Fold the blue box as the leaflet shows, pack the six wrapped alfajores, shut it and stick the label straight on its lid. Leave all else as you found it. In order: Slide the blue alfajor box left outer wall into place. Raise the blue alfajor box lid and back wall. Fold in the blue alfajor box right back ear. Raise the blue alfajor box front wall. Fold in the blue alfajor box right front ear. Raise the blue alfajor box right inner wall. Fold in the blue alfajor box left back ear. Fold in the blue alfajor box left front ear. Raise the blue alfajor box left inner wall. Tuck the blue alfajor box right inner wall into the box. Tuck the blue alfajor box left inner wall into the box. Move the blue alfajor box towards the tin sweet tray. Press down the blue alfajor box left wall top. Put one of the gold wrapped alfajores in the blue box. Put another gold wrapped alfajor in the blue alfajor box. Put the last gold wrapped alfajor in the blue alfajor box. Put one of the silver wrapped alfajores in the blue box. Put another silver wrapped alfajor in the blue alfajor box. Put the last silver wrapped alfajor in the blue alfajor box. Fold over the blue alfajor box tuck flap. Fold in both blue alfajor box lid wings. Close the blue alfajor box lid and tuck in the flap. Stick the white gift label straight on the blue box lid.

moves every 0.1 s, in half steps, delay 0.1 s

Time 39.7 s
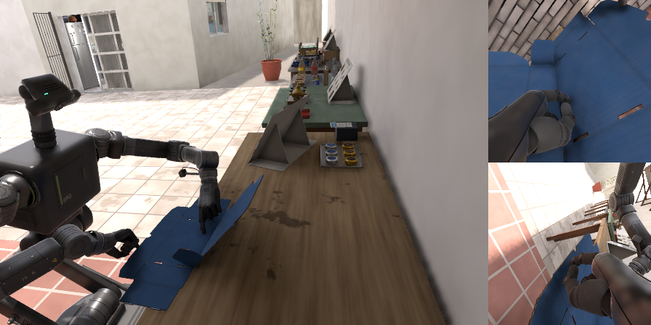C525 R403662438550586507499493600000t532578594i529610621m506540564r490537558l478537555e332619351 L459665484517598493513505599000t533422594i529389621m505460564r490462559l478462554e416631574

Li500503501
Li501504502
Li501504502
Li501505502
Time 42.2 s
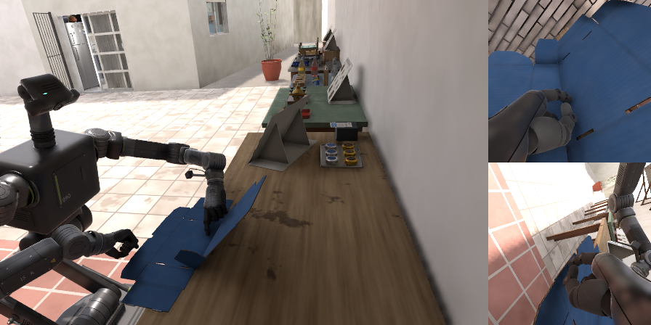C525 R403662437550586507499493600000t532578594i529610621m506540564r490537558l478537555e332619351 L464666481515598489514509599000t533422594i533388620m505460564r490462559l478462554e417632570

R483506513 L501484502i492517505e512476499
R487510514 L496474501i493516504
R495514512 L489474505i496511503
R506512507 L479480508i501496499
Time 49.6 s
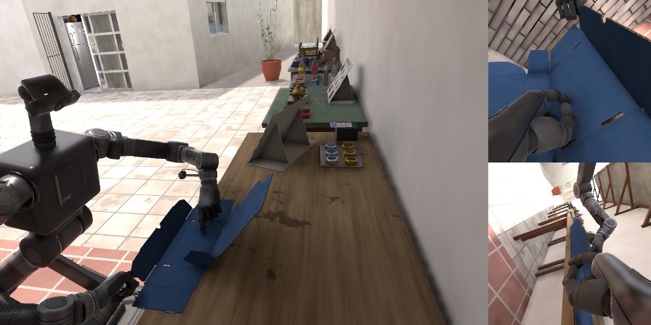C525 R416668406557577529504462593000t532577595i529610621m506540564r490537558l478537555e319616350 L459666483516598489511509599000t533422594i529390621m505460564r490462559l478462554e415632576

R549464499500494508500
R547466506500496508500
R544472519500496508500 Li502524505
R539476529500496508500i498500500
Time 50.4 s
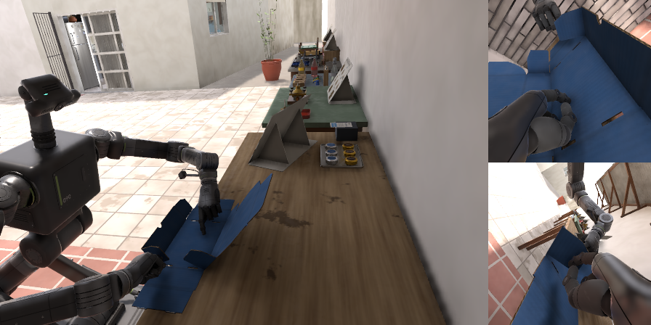C525 R431660413545583533501462593000t532577595i529609622m506540564r490537558l478537555e338624353 L459666483516598489511509599000t533422594i529390621m505460564r490462559l478462554e415632576

R510502553500496508500i499502500
R502508553500494508500e529504509 Li502524506
R493514551500494508500
R485516547500494508500i501502499
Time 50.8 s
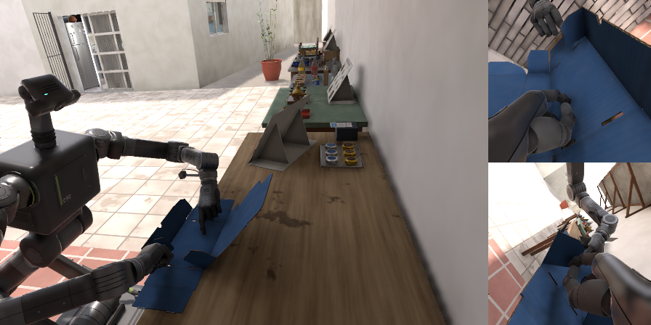C525 R432661423539585535499462593000t532577595i527610622m506540564r490537558l478537555e345626356 L459666483516598489511509599000t533422594i529390621m505460564r490462559l478462554e415632576

R481518538498494509500i501503499
R482514527
R491506515i501502499
R499496504501498502500i502502499 Li502523505
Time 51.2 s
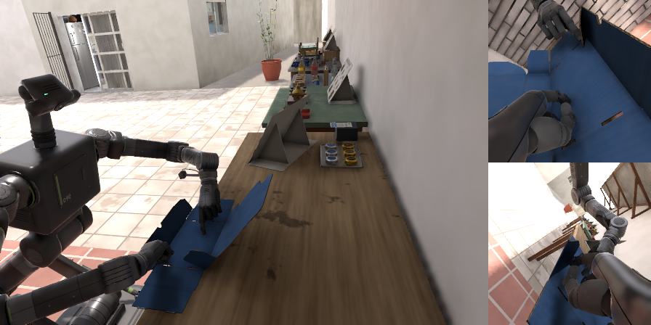C525 R429664430534587536498463593000t532577595i528612621m506540564r490537558l478537555e348627357 L459666483516598489511509599000t533422594i529390622m505460564r490462559l478462554e415632576

R510476491i502501499
R513456480
R510430468i501499500
R500416461i500498500
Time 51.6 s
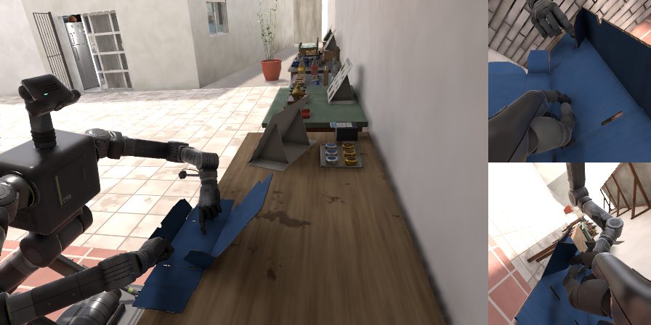C525 R431659427533587536498462593000t532577595i530613620m506540564r490537558l478537555e349627357 L459666483516598489511509599000t533422594i529390622m505460564r490462559l478462554e415632576

R491422449499502498500i499497501
R482446439499504496500e462466481 Li502523504
R465474422496510491500
R448496410492516484500
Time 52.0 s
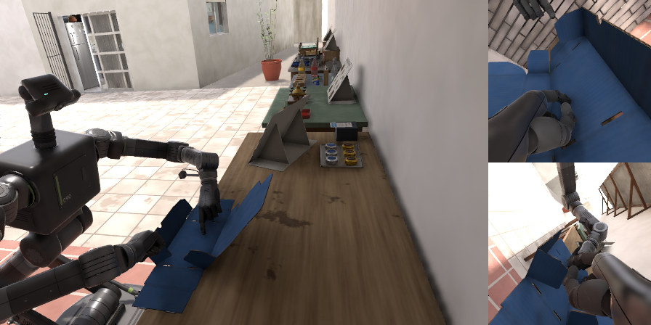C525 R429646416536587535499463593000t532577595i529610621m506540564r490537558l478537555e344621354 L459666483516598489511509599000t533422594i529390621m505460564r490462559l478462554e415632576

R435510408488522476500
R431516411485526475500
R434522420483526475500
R440528429482524478500
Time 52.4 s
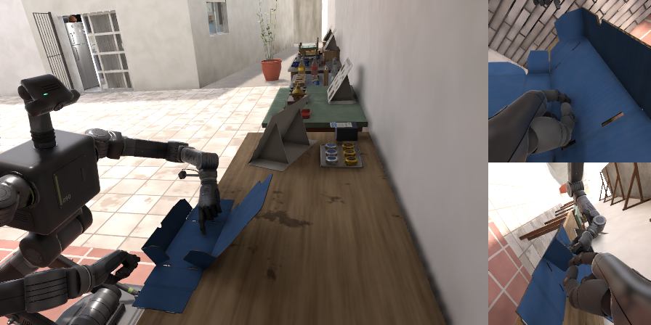C525 R417648398553582521508470595000t532577595i529610621m506540564r490537558l478537555e321611350 L459665483516598489511509599000t533422594i529390621m505460564r490462559l478462554e415632576

R454540442479520483500 Li502523505
R468554457479516489500
R483576475486508495500
R493588487
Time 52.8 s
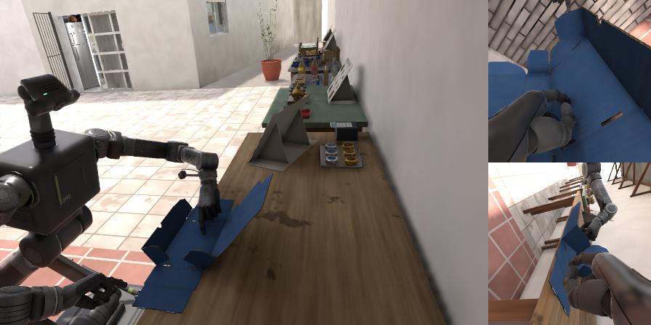C525 R409657386563578503518481597000t532577595i529610621m506540564r490537558l478537555e306598351 L459666483516598489511509599000t533422594i529390621m505460564r490462559l478462554e415632576

R502582493498500501500
R510560497
R524532496
R536510495
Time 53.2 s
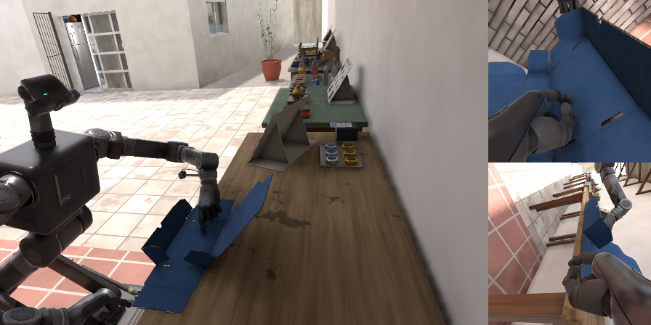C525 R410671384563577502518482597000t532577595i529610621m506540564r490537558l478537555e309602351 L459666483516598489511509599000t533422594i529390621m505460564r490462559l478462554e415632576

R534476497503500503500
R526446504507500504500
R517422510510498508500
R519412516512498507500
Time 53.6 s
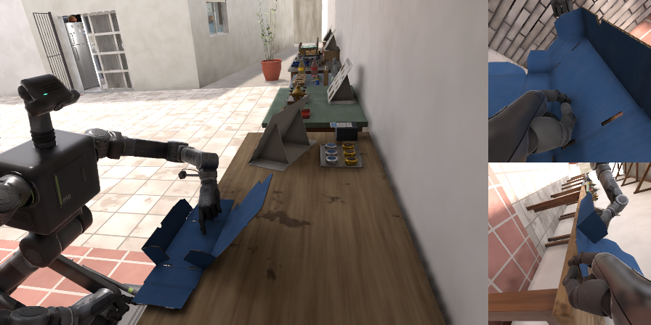C525 R415666384562579505518480596000t532577595i530610621m506540564r490537558l478537555e312606350 L459666483516598489511509599000t533422594i529390621m505460564r490462559l478462554e415632576

R522412529515498509500
R526416543517498508500
R532424558517498508500i497501500
R533436564516498506500
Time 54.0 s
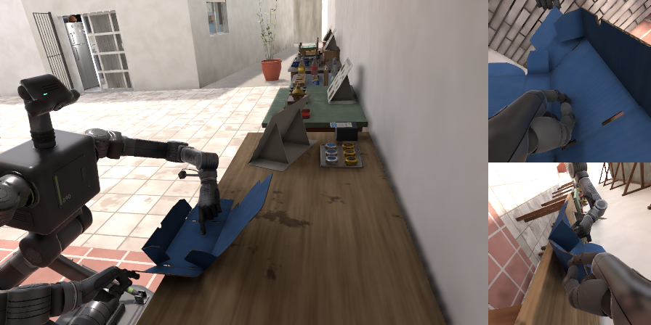C525 R419650390557581514517472594000t532577595i529609622m506540564r490537558l478537555e315607350 L459665483516598489511509599000t533422594i529390621m505460564r490462559l478462554e415632576

R537452571516498506500e551522499
R538468575517496508500
R539484577515496509500
R535492571512496507500
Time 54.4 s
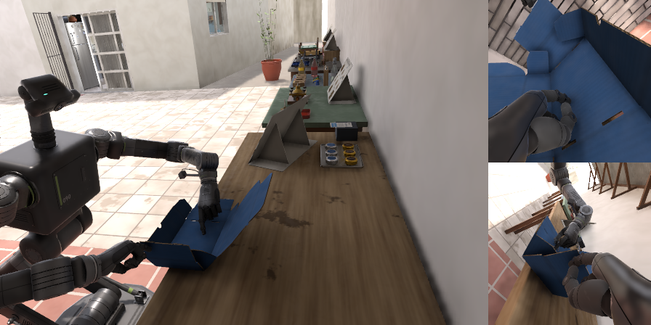C525 R426641404552582524517463591000t532577595i528609622m506540564r490537558l478537555e324611350 L459665483516598489511509599000t533422594i529390621m505460564r490462559l478462554e415632576

R523498548i501502499
R509498520502500501500
Li501523505
hold
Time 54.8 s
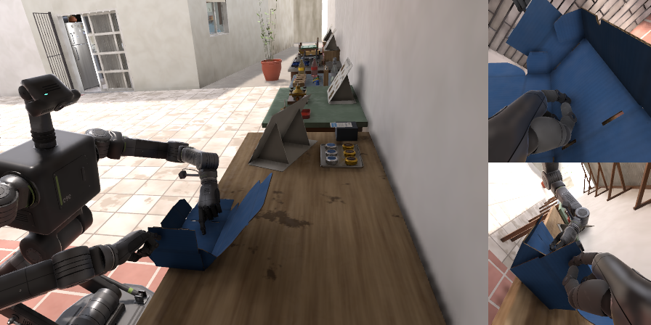C525 R430641412550582528517459590000t532577595i528610621m506540564r490537558l478537555e333615351 L459666483516598489511509599000t533422594i529390621m505460564r490462559l478462554e415632576

hold
hold
R470488495
R445476487
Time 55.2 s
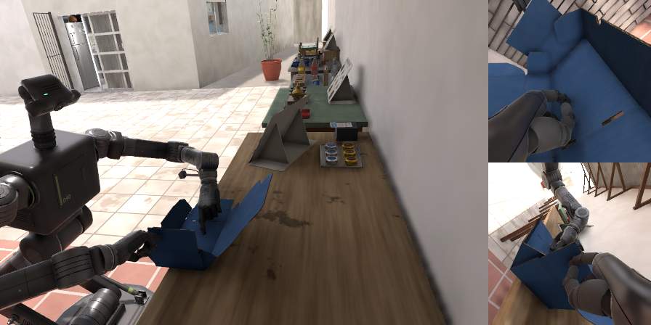C525 R430641412550582528517459590000t532577595i528610621m506540564r490537558l478537555e333615351 L459665483516598489511509599000t533422594i529390621m505460564r490462559l478462554e415632576

R445468487499502502500i501502499
R467466498495502505500
R491462513491508515500i501501500 Li502522505
R506458521485516522500
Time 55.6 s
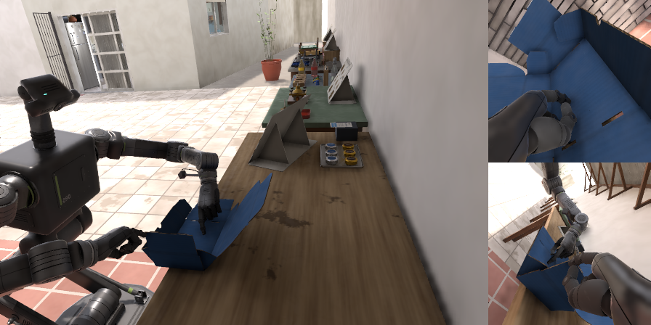C525 R421635410549584526519461590000t532577595i529610621m506540564r490537558l478537555e324610350 L458665483516598489511509599000t533422594i528391622m505460564r490462559l478462554e415632576

R511460528484522527500
R514466529485524529500
R515478533489528528500i499499500
R520486538493530527500e567486509
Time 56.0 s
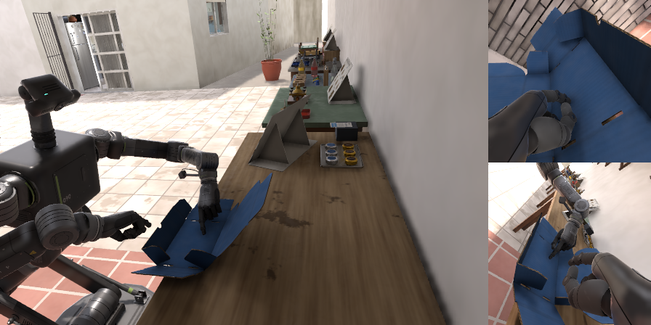C525 R422629414535593511537475589000t532577595i529611621m506540564r490537558l478537555e332609350 L458666483516598489511509599000t533422594i528390621m505460564r490462559l478462554e415632576

R522498544496532526500 L496522507
R525504549500534523500 L498518507
R528512553503536520500 L500508506
R531518556505536517500 L502498506
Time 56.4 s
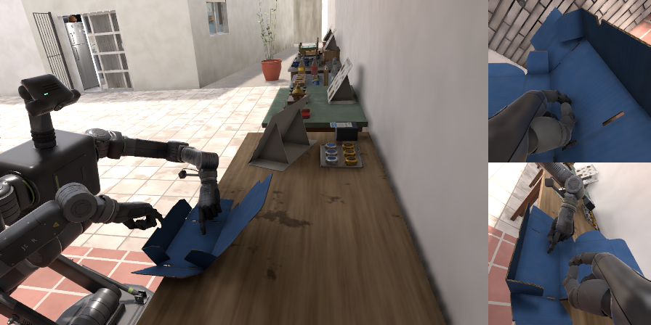C525 R426629422521598503559485579000t532577595i528610621m506540564r490537558l478537555e345607352 L459665483516598489511509599000t533422594i529391622m505460564r490462559l478462554e415632575

R532524560505536517500 L501484504
R535530563504536515500 L501470504i500518503
R537538563506534515500 L500448506
R536544559505528511500 L494424510i500495499
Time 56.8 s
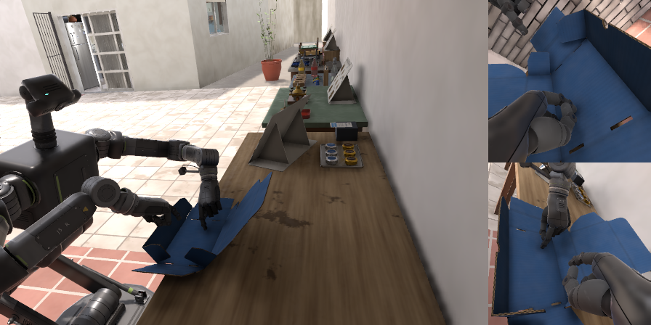C525 R433635433510599502578491562000t532577595i528610621m506540564r490537558l478537555e359608358 L459661483516598493512505599000t533422595i531411626m505460564r490462559l478462554e416630574

R527554547504518507500 L490406519i499487498
R519560534 L489404530i499486497e505452517
R514564521 L498426540501498502500i498488497e500460523
R510564516 L508456547500496508500i499490497
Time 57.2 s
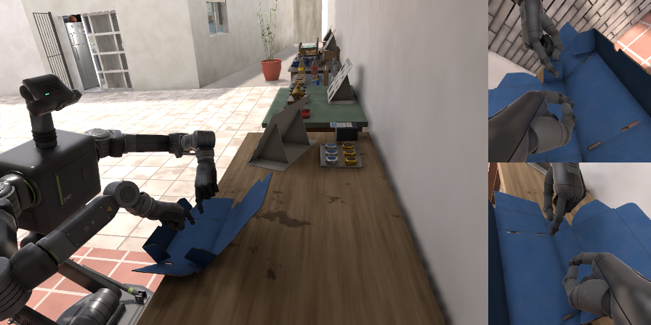C525 R438645442505600503584494553000t532577595i528610621m506540564r490537558l478537555e369612364 L458644488517598494512504599000t533422594i530399624m505460564r490462559l478462554e418623576

R507562511e504526507 L525484557497490519500
R506552507 L538494565495484528500
R503544505 L545502569492482533500
R501538504 L544504565491482536500
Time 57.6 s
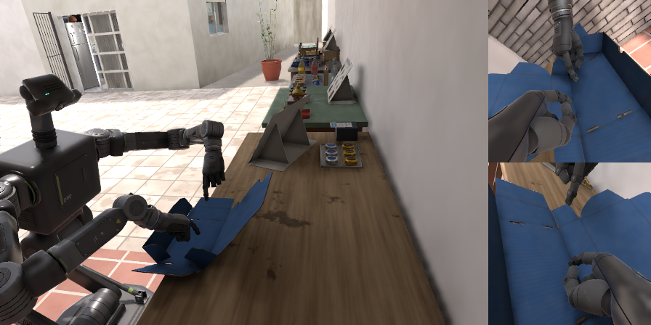C525 R440657444505600503584494553000t532577595i528610621m506540564r490537558l478537555e370617366 L463641499504600493504507600000t533422594i529391622m505460564r490462559l478462554e417619580

R501536502 L547508560488482534500
R499536498 L553514559488484534500
R498538499 L555532554485486531500
R497538495 L558550547483488529500
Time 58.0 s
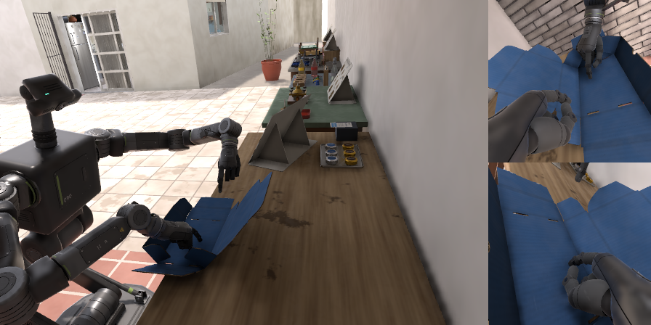C525 R440664444506600504584493553000t532577595i528610621m506540564r490537558l478537555e370621366 L472643511482597483490515598000t533422594i529390622m505460564r490462559l478462554e417620580

R494534493 L556570539483492523500
R492536492 L553574530484494519500
R494534493 L538556517491496513500
R497530495i500497502 L519528508
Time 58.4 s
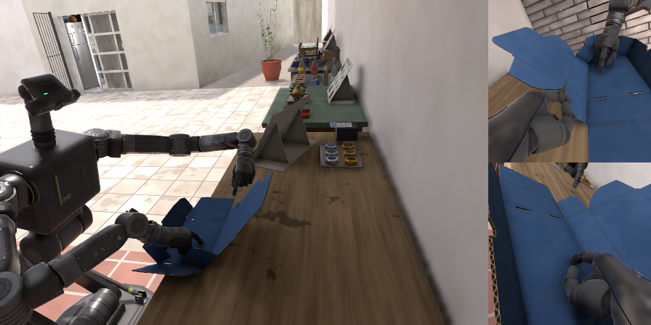C525 R440668443509599506584489553000t532577595i529616618m506540564r490537558l478537555e367624365 L482655517468590471482524595000t533422594i529390622m505460564r490462559l478462554e420623570

hold
Ri499493503
Ri498491504
Ri498491504
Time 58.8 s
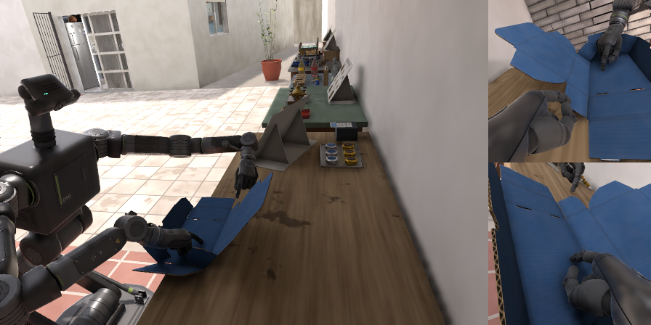C525 R440668443510599507584487554000t532577595i531618617m506540564r490537558l478537555e366625365 L483657518467590471481524595000t533422594i529390622m505460564r490462559l478462554e422623566

Ri497489505 L500498500
Ri497488506 L502498499
Ri497487506
Ri497486506
Ri497483506
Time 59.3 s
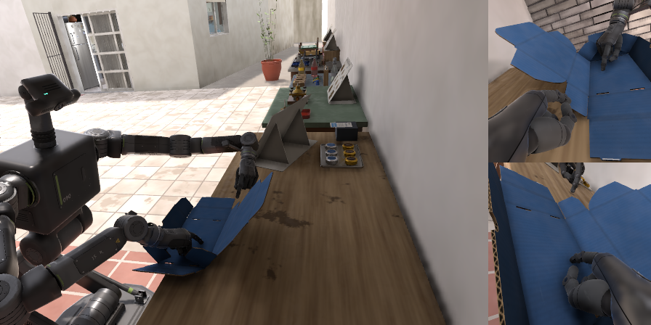C525 R440668443511599507583487554000t532577595i530616619m506540564r490537558l478537555e366625365 L483657518467590471481524595000t533422594i529390622m505460564r490462559l478462554e422623566

Ri497483506
Ri497483506
Ri497482506 L501510504
Ri497481506 L501540512
L500564516
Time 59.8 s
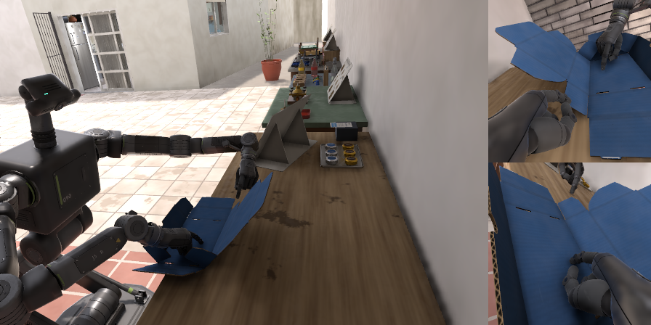C525 R440668443511599508583487554000t532577595i529615619m506540564r490537558l478537555e366625365 L483659518468590471481524595000t533422594i529390621m505460564r490462559l478462554e422623566

Ri497480506 L499558513
L497532497504500499500
Ri497479507 L492506471511500501500
L485490456517498502500e496500516
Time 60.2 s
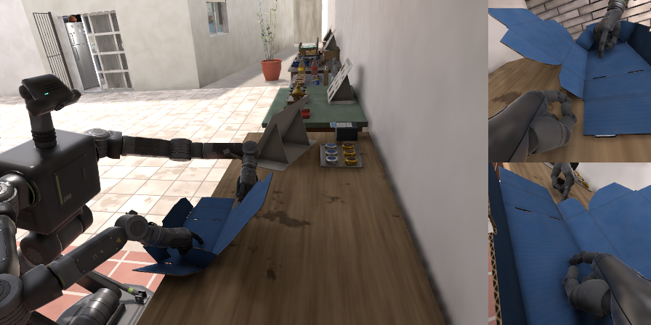C525 R441668443511599508583487554000t532577595i529614619m506540564r490537558l478537555e366625365 L483668519467590472481523596000t533422594i529390621m505460564r490462559l478462554e422626564

Ri497478507 L479480460517498502500e494496524
Ri497477507 L473474474515496500500
L463468491510494497500
Ri496476506 L453462496505492495500
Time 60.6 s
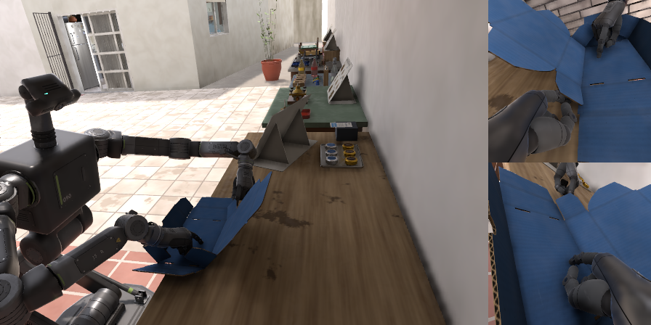C525 R441667443511599508583486554000t532577595i529613620m506540564r490537558l478537555e366625365 L479665513467592481479512597000t533422594i529391622m505460564r490462559l478462554e421626568

Ri496475506 L451462494500492494500
L452470484496494493500
Ri497476506 L458478474492494492500
L460484465490494492500
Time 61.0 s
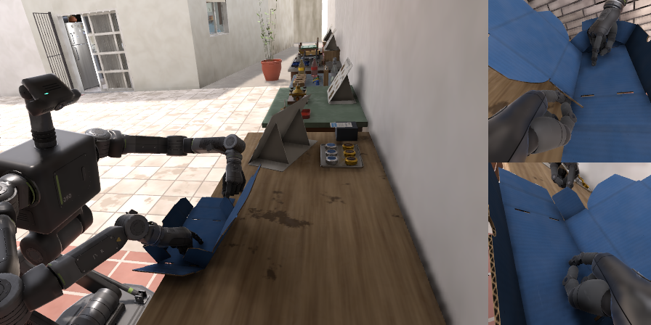C525 R441667444511599508583486553000t532577595i529612621m506540564r490537558l478537555e366625365 L470659511472594480475513596000t533422594i528391622m505460564r490462559l478462554e414627580

Ri497476506 L466486457490492492500i501499499
Ri497475506 L471490452492492492500i501498499
L479498450493494489500e493506506
L486504448495498489500e499506498
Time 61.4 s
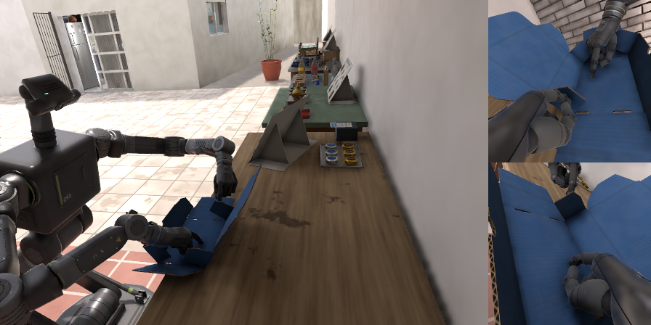C525 R441667444511599508583486553000t532577595i529612621m506540564r490537558l478537555e366625365 L464657503479594473471520593000t533422594i528391621m505460564r490462559l478462554e410630585

Ri497474505 L497510447497498488500i501498499
L503512450498498486500
Ri497473505 L511518456498496484500
L515520461498496484500
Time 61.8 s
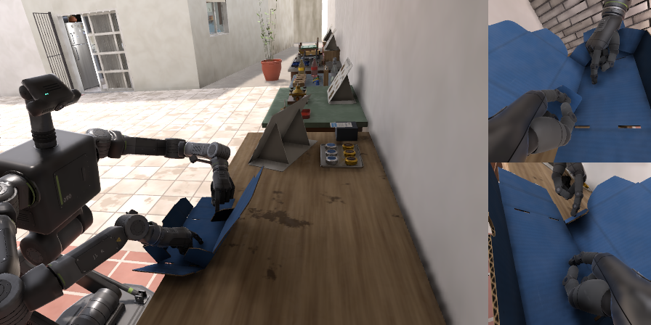C525 R441667444511599508583486553000t532577595i529612620m506540564r490537558l478537555e366625365 L464659494487595471471524593000t533422594i529390621m505460564r490462559l478462554e411631583

Ri496473506 L513518472497496488500i500499500
Ri496472506 L509508485498498492500
L500498494
L492486502
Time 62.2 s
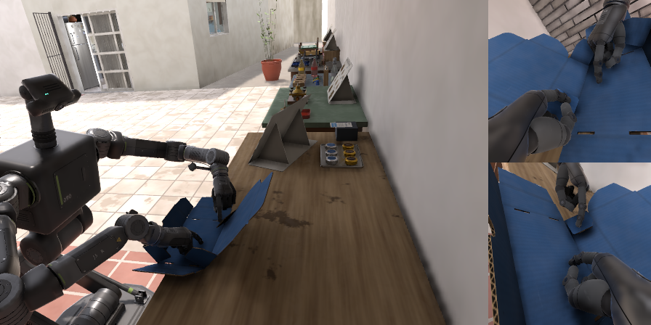C525 R441667444511599508583486553000t532577595i529612620m506540564r490537558l478537555e367625365 L467662489495595470471528592000t533422594i529389621m505460564r490462559l478462554e411634581

Ri496471506 L484472508i499500500
L472454518503502497500
Ri496470506 L458432530506504492500
L447426543510510483500i500501500
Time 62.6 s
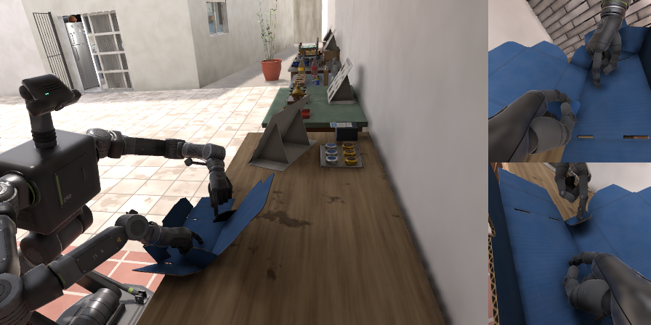C525 R441667444511599508583486553000t532577595i529611620m506540564r490537558l478537555e367625365 L463656491496595471472527592000t533422594i529389621m505460564r490462559l478462554e410632584

L439440557510514475500
Ri496470506 L439464566509520471500
Ri496469506 L447484574505522470500e437472574
L458494577502524468500
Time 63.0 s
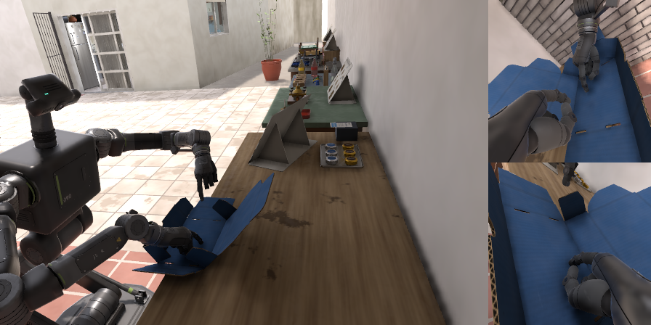C525 R441667444511599508583486553000t532577595i529611621m506540564r490537558l478537555e367625365 L452646503510597476486525596000t533422594i529390621m505460564r490462559l478462554e403625596

L465502581498526468500
L468504576496526468500
Ri497470506 L467508573492526469500
L467510562490526471500
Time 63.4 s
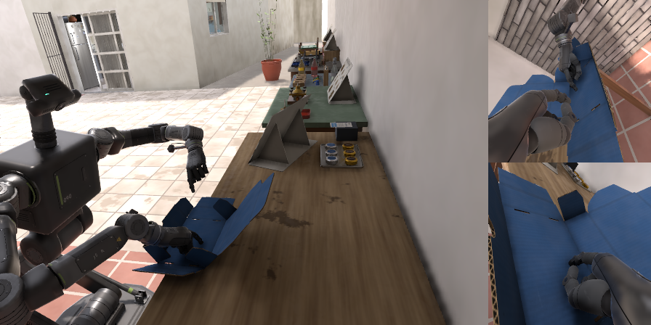C525 R441667444511599508583486553000t532577595i529611621m506540564r490537558l478537555e367625365 L446646518527592471508528596000t533422594i529390621m505460564r490462559l478462554e388620609

L468514545487524474500
L470522527488520476500
L472538511487516481500
L474554505488514485500
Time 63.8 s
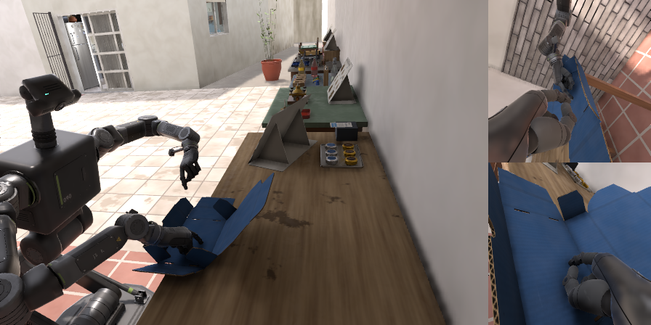C525 R441667444511599508584486553000t532577595i529611621m506540564r490537558l478537555e367625365 L440649526537583459527532591000t533422594i529390621m505460564r490462559l478462554e375612617

L480568501487510489500
Ri496469506 L486566502490508492500
L494542500
hold
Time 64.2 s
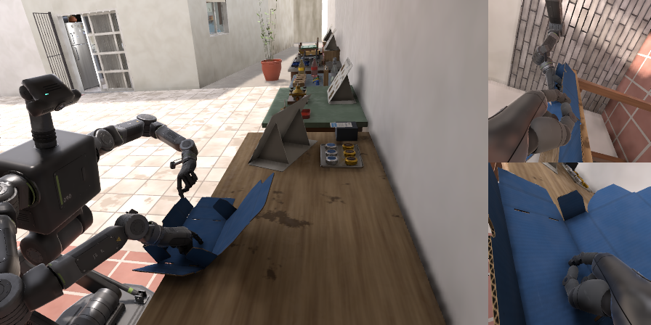C525 R441667444511599508584486553000t532577595i529611621m506540564r490537558l478537555e367625365 L436661527540577450535537586000t533422594i529390621m505460564r490462559l478462554e372612618

hold
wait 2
Ri497469505
Ri497468505 L501498496
hold
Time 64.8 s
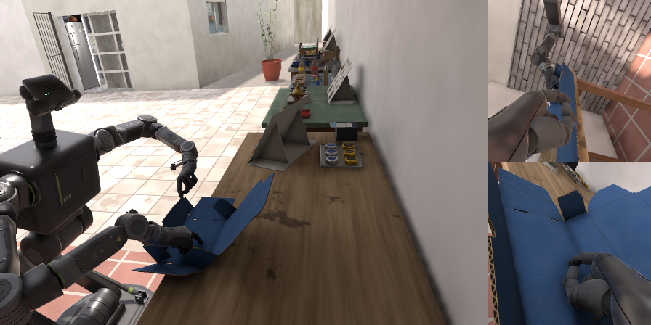C525 R441667444511599508584486553000t532577595i529611621m506540564r490537558l478537555e367625365 L436661527540577450535537586000t533422594i529390621m505460564r490462559l478462554e372613618

hold
hold
L507520480
L516540465
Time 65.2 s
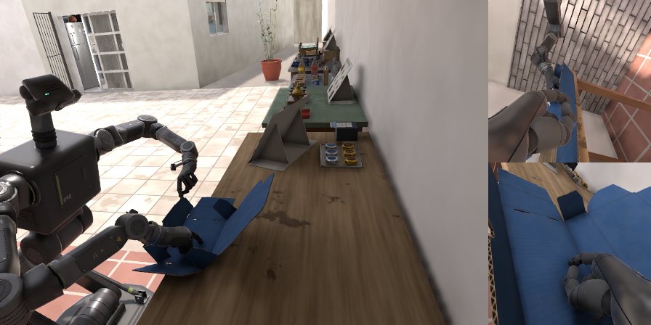C525 R441667444511599508584486553000t532577595i529610621m506540564r490537558l478537555e367625365 L436661526540577450536537586000t533422594i529390621m505460564r490462559l478462554e372613618

L525538460
L532518471501502502500e531540477
L540492479501504504500
L547476482503506505500
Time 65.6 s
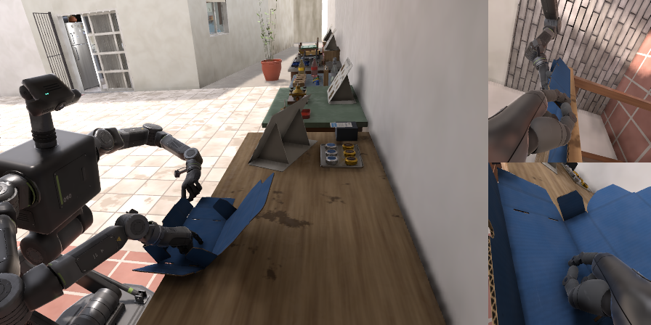C525 R441667444511599508584486553000t532577595i529610621m506540564r490537558l478537555e367625365 L441667520539577450536538585000t533422594i529390621m505460564r490462559l478462554e377623614

L546470478504504507500
Ri496469505 L542470472504504509500i499501501
L534474464504504509500
L528480456504506507500i498500500
